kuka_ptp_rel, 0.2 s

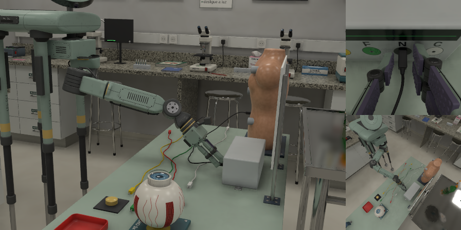R joints 68 99 -105 88 -105 31 33, 916 -243 812, 74 1 -67, 1 -100 -1, 26. Torso joints 597. Base. Camera 1152 -1490 1294, -31 92 -25, 95 32 3

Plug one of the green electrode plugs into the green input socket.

PTP_REL {A1 2.00, A2 1.13, A3 0.68, A4 2.77, A5 -0.21, A6 0.47, A7 0.93}
GRIP(29.1)
